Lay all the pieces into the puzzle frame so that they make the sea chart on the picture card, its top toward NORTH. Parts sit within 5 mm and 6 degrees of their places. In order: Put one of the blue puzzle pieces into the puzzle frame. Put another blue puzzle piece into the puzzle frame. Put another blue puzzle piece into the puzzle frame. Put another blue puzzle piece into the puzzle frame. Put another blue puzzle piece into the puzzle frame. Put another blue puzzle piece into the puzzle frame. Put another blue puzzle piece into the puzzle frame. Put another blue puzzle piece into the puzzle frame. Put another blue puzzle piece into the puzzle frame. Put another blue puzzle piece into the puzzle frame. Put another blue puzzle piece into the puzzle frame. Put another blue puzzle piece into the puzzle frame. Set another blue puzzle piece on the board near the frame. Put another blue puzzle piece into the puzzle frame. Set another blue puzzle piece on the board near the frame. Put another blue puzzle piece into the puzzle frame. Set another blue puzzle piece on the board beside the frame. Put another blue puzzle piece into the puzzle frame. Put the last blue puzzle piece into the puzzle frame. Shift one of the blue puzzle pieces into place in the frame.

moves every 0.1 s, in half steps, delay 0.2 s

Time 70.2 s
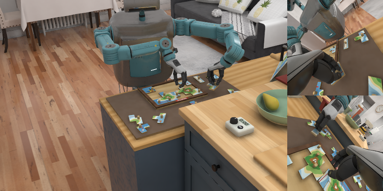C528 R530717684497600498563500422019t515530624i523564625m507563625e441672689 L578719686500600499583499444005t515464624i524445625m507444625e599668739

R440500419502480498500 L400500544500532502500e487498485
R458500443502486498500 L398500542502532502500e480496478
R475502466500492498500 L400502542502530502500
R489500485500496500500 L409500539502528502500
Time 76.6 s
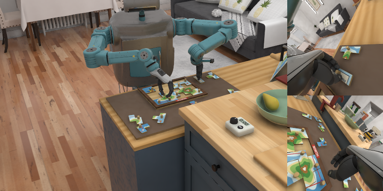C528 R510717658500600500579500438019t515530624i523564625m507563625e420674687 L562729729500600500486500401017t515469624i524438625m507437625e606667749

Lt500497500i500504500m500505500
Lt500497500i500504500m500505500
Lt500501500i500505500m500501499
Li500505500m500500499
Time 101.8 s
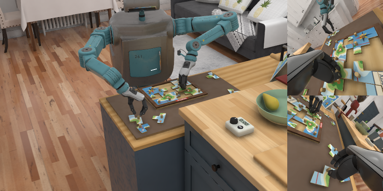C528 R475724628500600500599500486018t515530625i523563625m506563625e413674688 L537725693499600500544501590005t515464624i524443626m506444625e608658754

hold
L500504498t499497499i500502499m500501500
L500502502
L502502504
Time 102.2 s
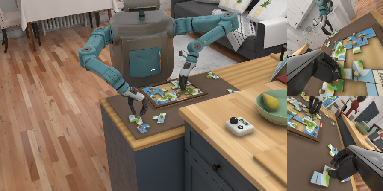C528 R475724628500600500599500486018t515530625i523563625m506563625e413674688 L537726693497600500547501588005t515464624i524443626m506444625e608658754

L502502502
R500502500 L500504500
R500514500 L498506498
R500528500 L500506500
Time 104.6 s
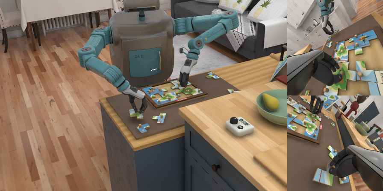C528 R477721630500600500599500486005t515537625i523556625m506557625e412673688 L540722693497600500546501589018t515470624i524437625m506437625e609656756

R581496589500492500500e498484500 L612500483500492498500
R583500591500492498500e510486499 L614500483500492498500
R581500591500492498500e520488498 L614500483500492498500
R581500591502490500500e532488497 L614500483500492498500
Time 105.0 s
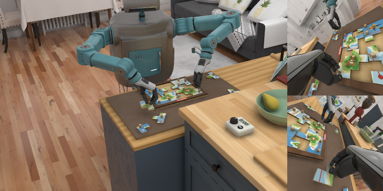C528 R489719643499600500600501491005t515537625i523556625m506557625e411670688 L557721690498600500542501591018t515470624i524437625m506437625e613660767

R581500589502490500500e542488495 L614500481500492498500
R581500589500492498500e544486497 L612500481500492498500
R581498589500492498500e550484500 L604500484500492498500
R581500591500492500500e562486501 L591502487500492496500
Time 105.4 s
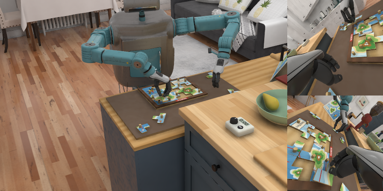C528 R509719664500600500600500498005t515537625i523556625m506557625e417667687 L583721686499600500536501593018t515470624i524437625m506437625e616663775

R581500591500492500500e568486503 L563508491
R581500589500492498500e572486508 L537512495500496498500
R581500589502490498500e579490512 L516512497
R579500589500490500500 L504512498
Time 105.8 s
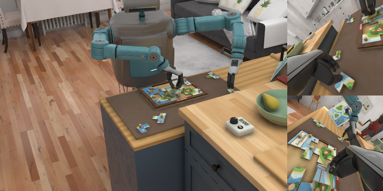C528 R526719683500600500600500503005t515537625i523556625m506557625e429664688 L600722683500600500532500595018t515470624i524437625m506437625e616664776

R574500582500492500500
R565500571500494498500e565516519
R546512550500496498500e543538511
R526524528e526544506 L500500500
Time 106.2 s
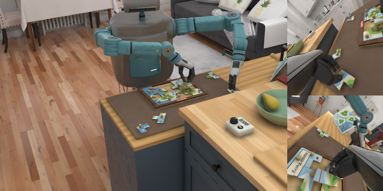C528 R542719700500600500600500510005t515537625i523556625m506557625e446662691 L601724683500600500531500595018t515470624i524437625m506437625e616665776

R511528511e512540501
R504522504e502530500
R500514500e500524500
R498506500e498518500
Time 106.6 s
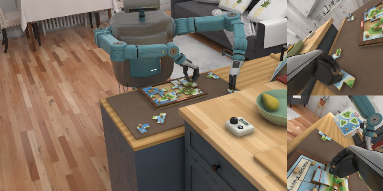C528 R548723706500600500599500511005t515537625i523556625m506557625e452669693 L601724683500600500531500595018t515470624i524437625m506437625e616665776

hold
hold
hold
hold
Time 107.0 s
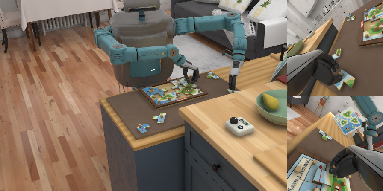C528 R547724706500600500599500511005t515537625i523556625m506557625e452673692 L601724683500600500531500595018t515470624i524437625m506437625e616665776

hold
R500492498
R498482498
R487474493t500505498i500499500
R469470484
R439480465500500502500
R413492453
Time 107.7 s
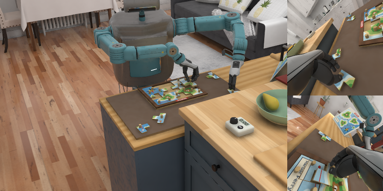C528 R546721706500600500599500511005t515537625i524556625m506557625e451672692 L601724683500600500531500595018t515470624i524437625m506437625e616665776

R402500446498500502500e405498479
R402500446498500504500e405498486
R402500446e406500493
R402500446e408504499
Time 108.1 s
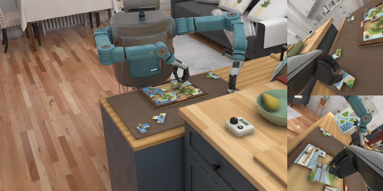C528 R533719698500600500599500511004t515537624i524556626m506557625e435671688 L601724683500600500531500595018t515470624i524437625m506437625e616665776

R400502444500500504500e411506503
R400500444498500504500e415506509
R402500446e419506514
R404500446e424504518
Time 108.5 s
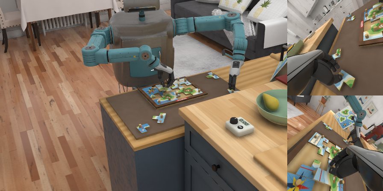C528 R509719685498600498599502511004t515537624i524556626m506557625e415672687 L601724683500600500531500595018t515470624i524437625m506437625e616665776

R410502451500500504500
R421502456
R446516470
R467532481498500502500
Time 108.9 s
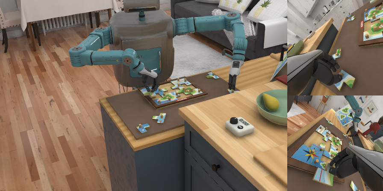C528 R489719674497600497599503511004t515537624i524556626m506557625e399673691 L601724683500600500531500595018t515470624i524437625m506437625e616665776

R487538491
R496532498
R500520500
hold
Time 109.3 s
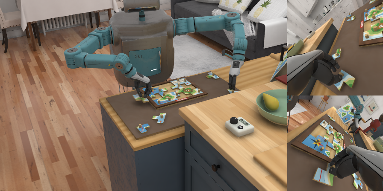C528 R481724670496600496599505511004t515537624i524556626m506557625e393676693 L601724683500600500531500595018t515470624i524437625m506437625e616665776

hold
hold
hold
R498500500505496492500
R496500498507494487500
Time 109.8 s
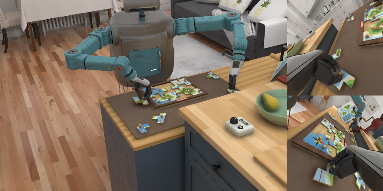C528 R481727670496600496599505511004t515537624i524556626m506557625e393677693 L601724683500600500531500595018t515470624i524437625m506437625e616665776

R494504498507496489500
R496508498505498492500t500503499i500498499
R500508500
R500506500
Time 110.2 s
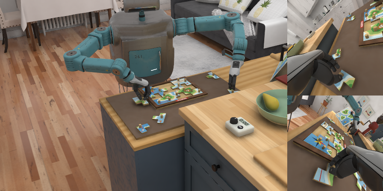C528 R480727670503600500599497514004t515537624i524556626m506557625e392680694 L601724683500600500531500595018t515470624i524437625m506437625e616665776

R500506500
R500508500 L500502500
R500508500 L502514500
R500508500 L502526500
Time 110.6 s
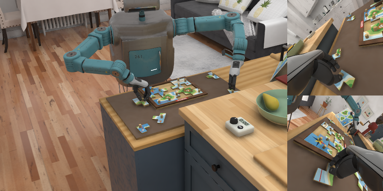C528 R480728670504600501599496514004t515537624i524556625m506557625e391681695 L601724683500600500531500595018t515470624i524437625m506437625e616665776

R500506500 L502528500
R500506500m500499500 L500524500t500498500i500502500m500502500
Rt500501500i500499500 L500514500t500496500i500504500m500504500
Rt500499500i500501500m500501500 Li500504500m500505500
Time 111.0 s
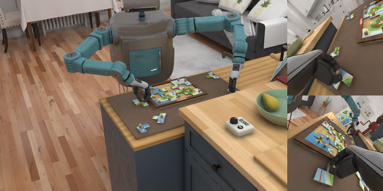C528 R480730670504600501599496514004t515537624i524556625m506557625e391682695 L601729683500600500531500595018t515470624i524437625m506437625e616666775

Rt500498500i500502500m500501500 Lt500496500i500504500m500505500
Rt500497500i500503500m500502500 Lt500496500i500504500m500505500
Rt500497500i500503500m500503500 Li500505500m500505500
Rt500494500i500505500m500505500 Li500505500m500505500
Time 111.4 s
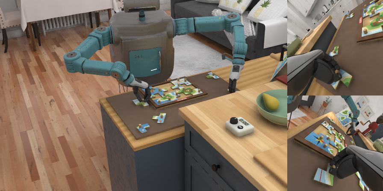C528 R480730670504600500599496514006t515536624i524557625m506558625e391682695 L601730683500600500531500595009t516466624i524441625m506442625e616666775

Rt500493501 Lt499501500i500505500m500499500
Rt500492501 Lt500496499i499501499m500501499
Rt500493501
R498500500t500493501 L500498500t500494499m500503499
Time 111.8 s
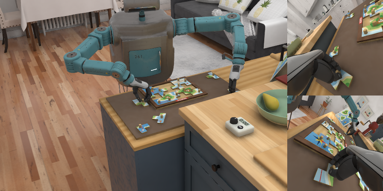C528 R481730670504600501599496514014t515533624i524562625m506563625e391682695 L601730683500600500531500595006t515466625i525446626m507445626e616666775

R498492500 L500492500i500501500
R500482500e498484498 L500482500i500502500
R502472500t500501500 L500468500
R500466498t500503500 L498460500500502500500
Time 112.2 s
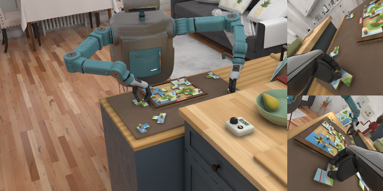C528 R480729670504600501599496514021t515527624i524563625m506563625e391682695 L601729683500600500531500595005t515464625i524444626m507444626e616666775

R499466486500510500500t500504500 L488458503500512500500e500484504
R498470470500524500500 L475464510500524500500
R498482444500544502500 L452476518500546500500
R498494424500562502500 L434490527500564500500
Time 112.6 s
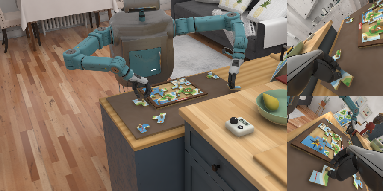C528 R480722668504600500600496509019t515529625i524563625m506563625e391678694 L600721684500600500536500593005t515464625i524444626m507445626e616664776

R499500412500570502500 L426498528502574500500
R497500409500572500500e519478491 L423500530502576502500
R497500407500574500500 L421500530500576502500
R497500407498574502500 L421500532500576502500
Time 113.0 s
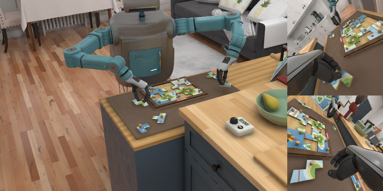C528 R480721652502600500594498466018t515530625i524563625m506563625e392675694 L587718689501600500574499568005t515464625i524444626m507445626e616664774

R497500407498572502500 L423502532502576500500e486492449
R497500407500572502500 L423502530502576500500e482490444
R497500407500574502500 L423500530500576500500e478486442
R499500410500574502500 L423500530500576500500
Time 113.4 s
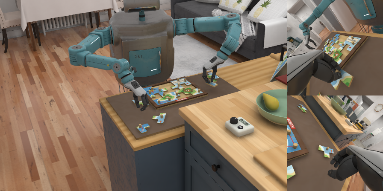C528 R479721633501600500564499424018t515530625i524563625m506563625e400671691 L570719696500600500598500519005t515464625i524444626m507445626e614663766

R499502416500568500500 L425500530500576500500
R498502426498558500500 L423500530502576500500
R498508448498542502500 L423500530502574500500e457492428
R498514472498524502500 L423500530502574500500e453492430
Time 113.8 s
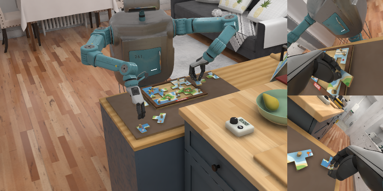C528 R478721615501600501520501402018t515530625i524563625m506563625e416670687 L554719702500600499593499464005t515464625i524444626m507445626e609661754

R499518488500510502500 L423500532500574500500e447492432
R500514496 L423500532500574502500e439492431
L423500530500574502500e433492433
R500504500498500500500 L423502530502574500500e427496434
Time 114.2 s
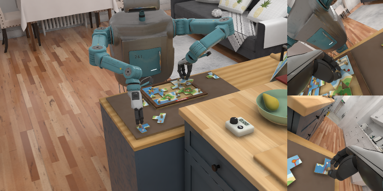C528 R478723609500600500504500400018t515530625i524563625m506563625e426671687 L540719708500600500566500425005t515464625i524444626m507445626e599660739

L430500529500568500500t501496499e422496440
L440502525500560500500e432498452
L459512517500542500500
L475524510500524500500
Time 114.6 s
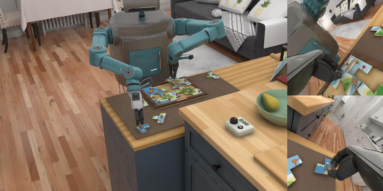C528 R478724609500600500504500400018t515530625i524563625m506563625e426672687 L523719715500600500514500401005t516464625i524444626m507445626e584659726

R500500500 L490526505500510500500
L496524502
L500514500
hold
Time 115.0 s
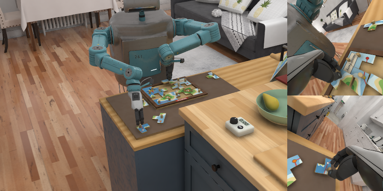C528 R478724609500600500504500400018t515530625i524563625m506563625e426672687 L518723717500600500497500400005t516464625i524444626m507445626e576661721

L500502500
hold
hold
hold
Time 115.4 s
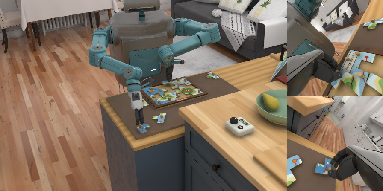C528 R478724609500600500504500400018t515530625i524563625m506563625e426672687 L518725717500600500498500400005t516464625i524444626m507445626e576662721

hold
L498500500500504502500
L494500500498508502500
L494502500
L496504500500504500500
L498506500
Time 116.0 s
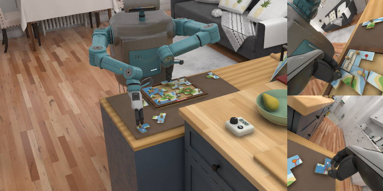C528 R478724609500600500504500400018t515530625i524563625m506563625e426672687 L517725717499600499495499400005t516464625i524444626m507445626e575662720

L500506500
L500504498
L502504498
L500502500
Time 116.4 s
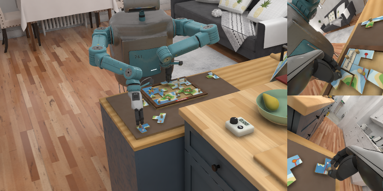C528 R478724609500600500504500400018t515530625i524563625m506563625e426672687 L517726717499600500493500400005t516464625i524444626m507445626e575663720

L500502502
hold
L500502498
L500502500
